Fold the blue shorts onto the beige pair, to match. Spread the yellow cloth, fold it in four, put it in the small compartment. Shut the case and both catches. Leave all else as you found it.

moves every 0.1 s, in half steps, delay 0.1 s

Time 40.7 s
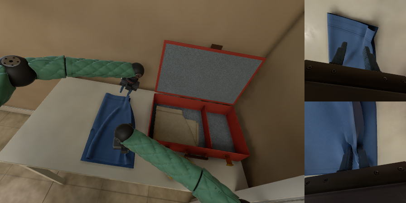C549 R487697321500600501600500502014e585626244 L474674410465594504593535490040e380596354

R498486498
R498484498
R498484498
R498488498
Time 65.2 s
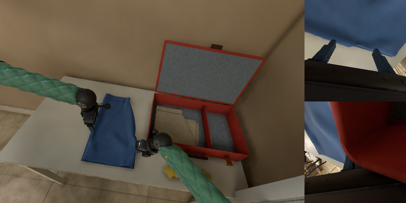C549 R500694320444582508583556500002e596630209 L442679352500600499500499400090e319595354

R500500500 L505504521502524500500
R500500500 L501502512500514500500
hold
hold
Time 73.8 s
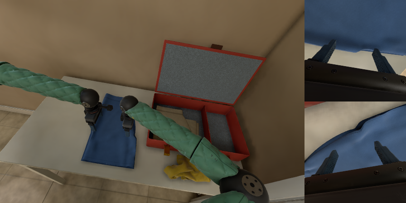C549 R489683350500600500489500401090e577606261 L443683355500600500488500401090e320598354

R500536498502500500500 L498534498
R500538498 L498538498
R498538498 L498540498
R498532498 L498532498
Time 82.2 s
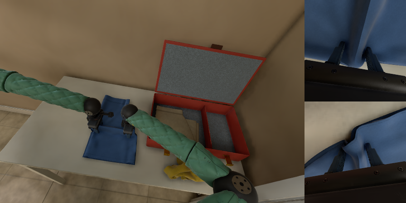C549 R490698350500600500488500401050e576614262 L443698355501600500489500401050e321607355

R499504496500500500497 L498506498500500500497
hold
R500506498500500498497 L498504498500500500497
hold
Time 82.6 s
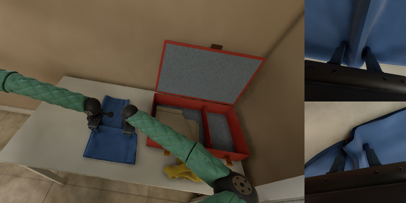C549 R489698350499600500488500401045e576614262 L443698355501600500489500401046e321607355

R498504498500500500497 L498506498500500500497
hold
R500504498500500500497 L498506498500500502497
hold
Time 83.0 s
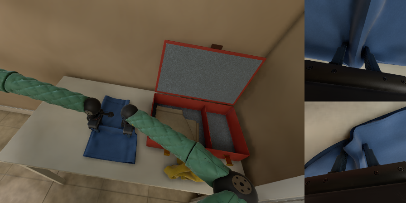C549 R489698350500600500488500401040e576614262 L443698355501600500489500401041e321607355

R500506498500500500497 L498504498500500500497
hold
R500504498500500498497 L497506497500500500497
hold
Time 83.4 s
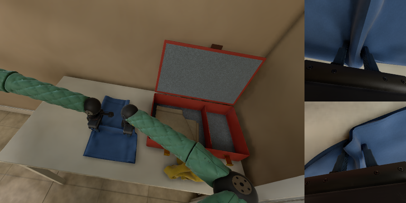C549 R489698350499600500488500401035e576614262 L443698355500600500489500401037e321607355

R498504498502500500497 L498506498500502500497
hold
R499504496500500500497 L498506498500500500497
hold
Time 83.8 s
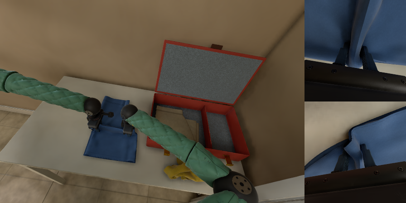C549 R489698350500600501488501401030e576614262 L443698355500600500488500401032e321607355

R500506498500498500497 L498504498500500500497
hold
R500504498500500498497 L497506497500500500497
hold
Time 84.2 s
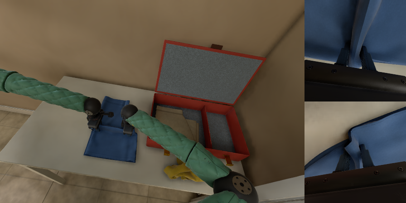C549 R489698350500600501489500401026e576614262 L443698355501600500488500401028e321607355

R500504498500500500497 L498506498500500500497
hold
L498506498500500500497
hold
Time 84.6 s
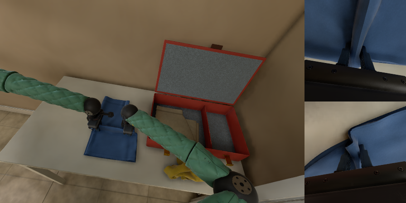C549 R489698350500600500489500401022e576614262 L443698355501600500488500401024e321607355

hold
R500506498
hold
L498504498
R500504498 L498506498
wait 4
R498498498 L498498498
hold
hold
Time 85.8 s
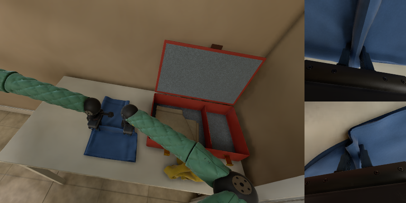C549 R489698350500600500489500401021e576614262 L443698355501600500488500401021e321607355

R500498498
hold
R500500498500500500490 L500500498500500500490
R498500498500500500490 L500500498500500500490
R498502498500500500490 L498502498500500500490
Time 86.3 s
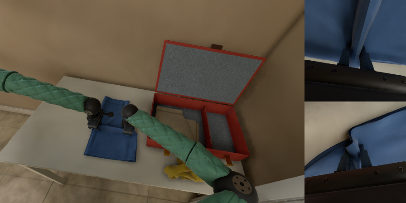C549 R490698350500600500489500401021e576614262 L443698355501600500488500401022e321607355

L498504498500500500490
R500502498500500500493 L498504498500500500492
R500504498500500500493 L498502498500500500493
R500504498500500500493 L498504498
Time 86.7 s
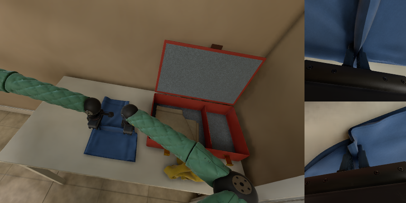C549 R489698350499600500489500401014e576614262 L443698355501600500488500401009e321607355

R500504498500500498495
R500502498500500498495
hold
hold
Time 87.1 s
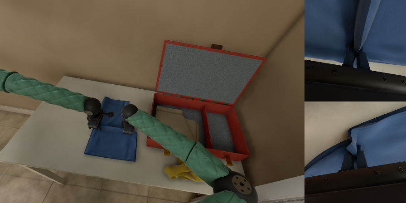C549 R489698350499600500489500401009e576614262 L443698355501600500488500401009e321607355

R499504496
hold
hold
R500502498 L498502498
hold
L498504498
hold
hold
hold
hold
hold
hold
hold
hold
L498502498
hold
L498504498
hold
hold
hold
hold
hold
hold
hold
hold
L498502498
hold
L498504498
hold
hold
hold
hold
hold
hold
hold
hold
hold
hold
L498502498
hold
L498504498
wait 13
L498502498500500500496
hold
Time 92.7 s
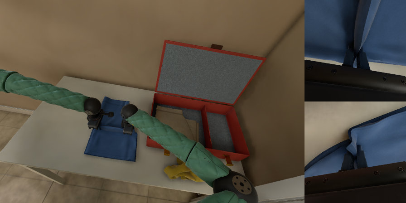C549 R489698350499600500489500401009e576614262 L443698355501600500488500401009e321607355

hold
L498504498500500500497
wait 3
R500486498 L498484498502500500500
R500466498502500500500 L498466498
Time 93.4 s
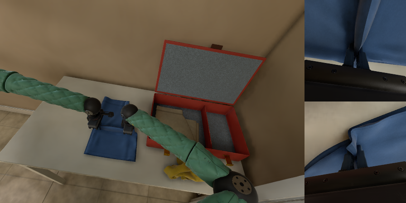C549 R489698350499600500489500401009e576614262 L443698355501600500488500401008e321607355

R500448498504500499500 L498448498504500499497
R498438498 L496440499
R498430498504500499500 L496430499504500501500e502466500
R498428500 L498428498e502466500
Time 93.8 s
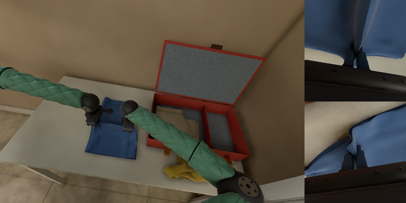C549 R490688350500600502489502401008e578611261 L443688355501600502488502401008e319603355

R498424500504500499500 L498424500504500501500e504466499
R498422502 L498424502504500499500e502468498
R498416502504500499500 L499416504506500499500e499460496
R500416502506500499500 L498416502506500501500e499462496
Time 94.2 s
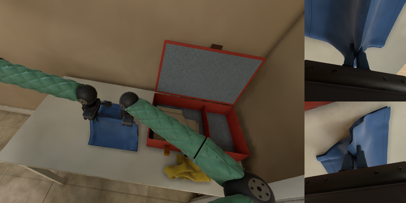C549 R489670351500600505489505401008e579602259 L443670356501600506488506401008e318592353

R501412504508502498500 L499412504506500501500e501460496
R500412508508502498500 L499412506508500500500e503462495
R500412510508500498500 L500412510508500498500e501462494
R501412512506500499500 L501412512508500498500e507466494
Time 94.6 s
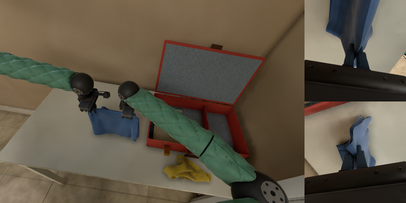C549 R490654352501599510488510401008e579596258 L443654357501599510488510401008e317584352

R503412514508500498500 L501410514508500498500e509464494
R503414516508500498500 L503414514506500501500e507462494
R503412516508500498500 L503414514508500500500
R503418516508500498500 L503416516508500500500
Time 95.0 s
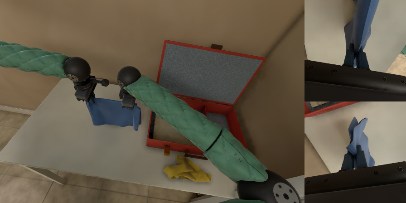C549 R491637355502599515488515402008e579588257 L444637361502599515489515402008e317575350

R505420515508500498500e491472506 L505422515508500498500
R510426516506500499500e491472506 L510426516508500498500
R515428519506500499500e491476506 L512428518508500498500
R516434519508500498500e493484506 L515432519506500501500
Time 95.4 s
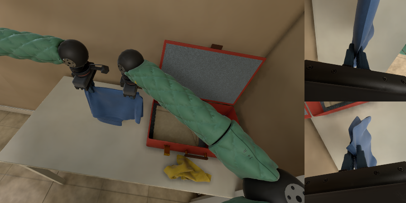C549 R493619360502598520489520403008e577580257 L446619365503598521489521403008e318565348

R518438517e493484506 L516440519506500501500
R518446515506500499500 L518444517506500499500
R516452515506500499500 L516450515506500499500
R513458513 L511458512
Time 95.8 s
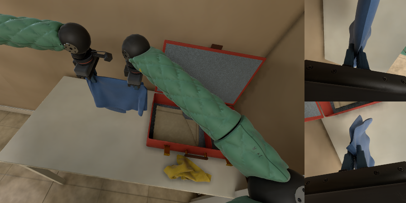C549 R497608363503597524489525404008e577576256 L450608369503597524489525404008e322560347

R506472509502500500500 L506472507504500499500
R500488502
R498496498502500500500
hold
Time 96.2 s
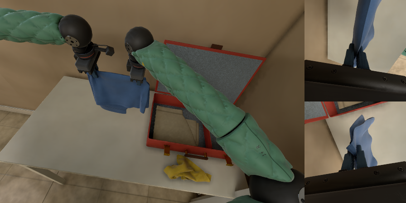C549 R498605365503597525489525404008e577575256 L451605370503597526489526404008e323559347

hold
hold
hold
hold
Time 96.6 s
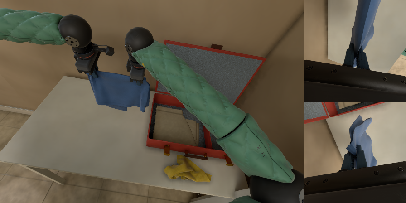C549 R498605365503597526489526404008e577575255 L451605370503597526489526404008e323559347

hold
hold
hold
hold
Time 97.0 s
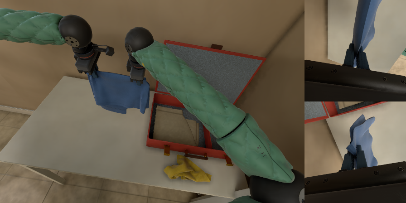C549 R498605365503597526489526404008e577575255 L451605370503597526489526404008e323559347

hold
hold
hold
hold
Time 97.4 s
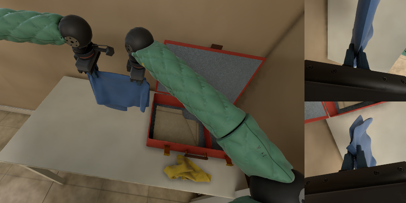C549 R498605365503597526489526404008e577575255 L451605370503597526489526404008e323559347

hold
hold
hold
hold
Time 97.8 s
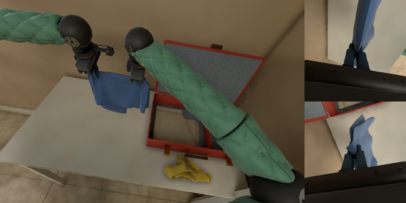C549 R498605365503597526489526404008e577575255 L451605370503597526489526404008e323559347

hold
hold
hold
hold
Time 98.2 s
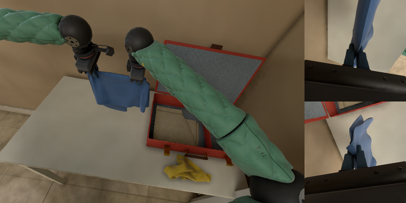C549 R498605365503597526489526404008e577575255 L451605370503597526489526404008e323559347

hold
hold
hold
hold
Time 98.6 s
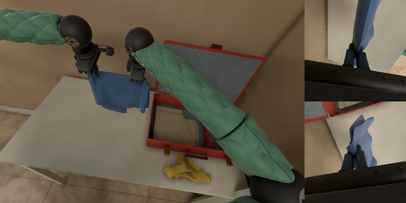C549 R498605365503597526489526404008e577575255 L451605370503597526489526404008e323559347

hold
hold
hold
hold
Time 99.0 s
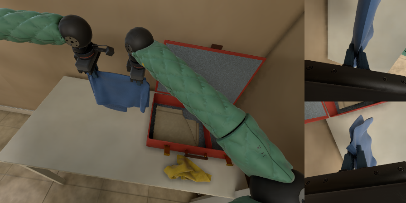C549 R498605365503597526489526404008e577575255 L451605370503597526489526404008e323559347

hold
hold
hold
hold
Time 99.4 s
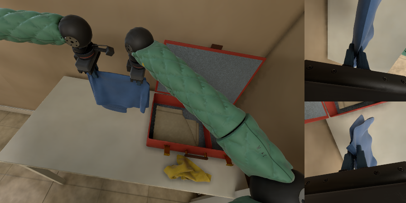C549 R498605365503597526489526404008e577575255 L451605370503597526489526404008e323559347

hold
hold
hold
hold
R510494500 L510494500e521500504
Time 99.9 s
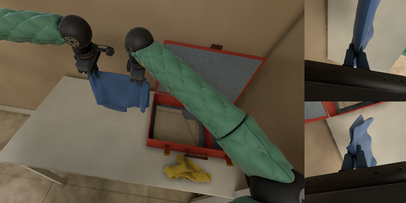C549 R498605365503597526489526404008e577575255 L451605370503597526489526404008e323559347

R523492501 L523492501
R533490503 L533490503
R537490502 L538490504
R540490504 L540490504
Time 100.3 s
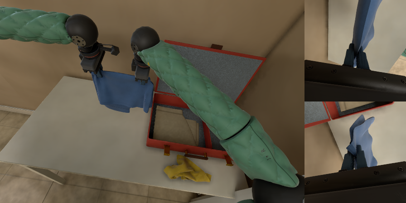C549 R504604365503597526489526404008e578575254 L457604371503597526489526404008e328557347

R542488505 L540490505
R544488505e505504493 L544490505
R546488504e505502493 L546490506e561500505
R550488505 L550490505e564500504
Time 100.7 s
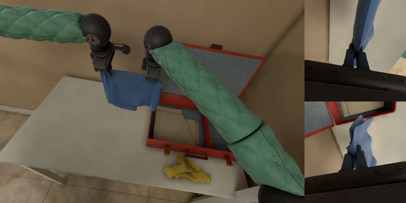C549 R515603367503597525489526404008e581576249 L468603372503597525489526404008e340557348

R553488507 L553490507e566504504
R557490508 L555492508e570508503
R557490510502500498500 L557492510e574508502
R559492509 L557492510e576510502
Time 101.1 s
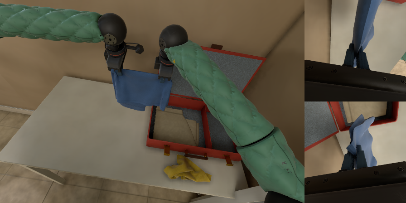C549 R525602369503597526489526404008e582577246 L479602374503597525489526404008e349556348

R561492509 L559494509e578510499
R563494509 L561496509
R565494508 L566496510
R568496510 L568496510
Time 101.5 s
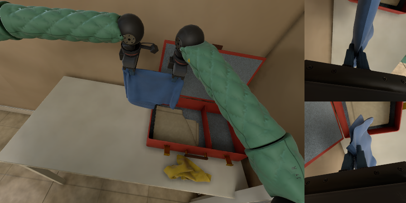C549 R539601371503597526489526404008e584578243 L492602376503597525489526404008e362556347

R568496512 L568498512
R569496514 L568498512e594518488
R570496513 L570496511e596512481
R570496511 L568496512
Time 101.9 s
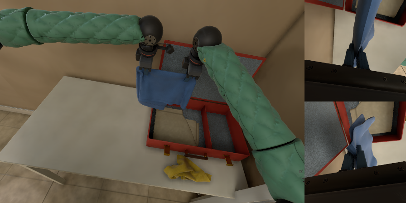C549 R556602374503597526489526404008e586580241 L509602380503597525489525404008e382557344

R570496509 L568496512502500500500
R566496512 L566498512
R562496513 L564498512
R558496514e492502518 L558500514
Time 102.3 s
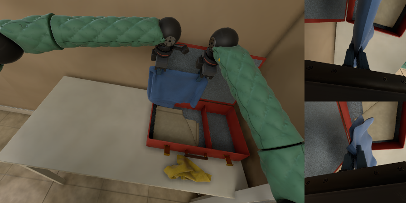C549 R569602377503597526489526404008e586581241 L522602382503597525489526404008e394559341

R556498512 L554500513
R556504512 L554508513
R556518510 L554518511
R548532512 L548532512e590544462
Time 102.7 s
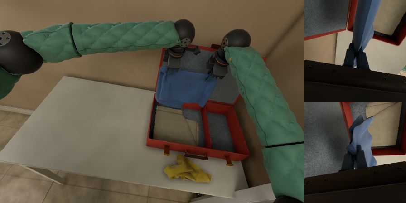C549 R583604380503597526489526404008e585581242 L536605385503597525489526404008e413564334

R539544512 L539544512e581548466
R523550513 L523550513e562550476
R509544512 L507548513e544548486
R498546511 L496548511e533546493
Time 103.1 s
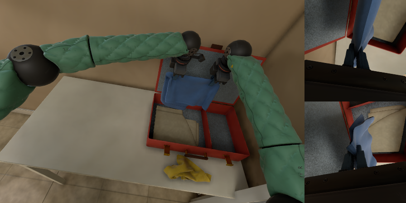C549 R590615383503597526489526404008e586585244 L543615389503597526489526404008e420570332

R498546509 L496548509
R498544511502500500500 L498546509
R500544510 L500546510
R501538514 L499538513
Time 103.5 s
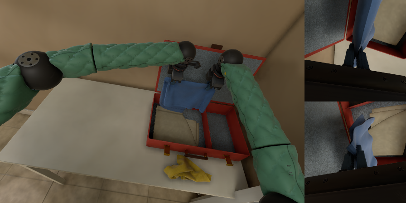C549 R590625386503596526489527404008e586590245 L543626391503597526489526404008e421576333

R500530516 L497532515
R498526517 L495528515
R497520515 L495522515
R498510509 L498510509
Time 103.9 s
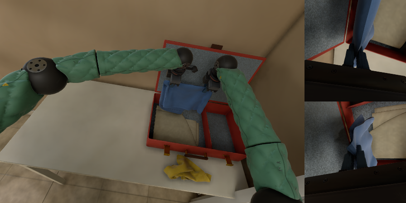C549 R590632389503596526489527404008e584592248 L544633395503597526489526404008e422581333

hold
hold
hold
hold
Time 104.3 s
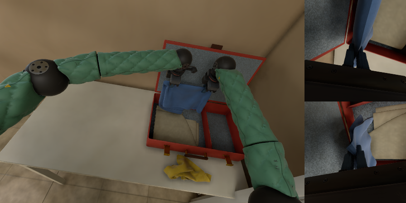C549 R590633390503596527489527404008e584593248 L544633395503597526489526404008e423581333

hold
hold
hold
R495494497
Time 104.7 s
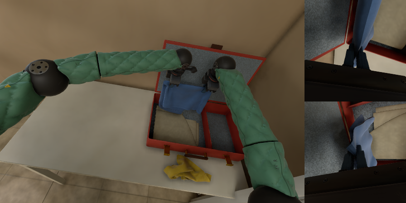C549 R590633390503596526489527404008e584593248 L544633395503597526489526404008e423581333

hold
hold
R498494498
hold
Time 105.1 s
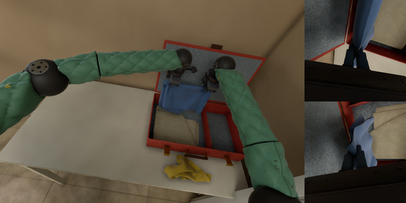C549 R590633390503596526489527404008e584593248 L544633395503597526489526404008e423581333

hold
L495496497
hold
hold
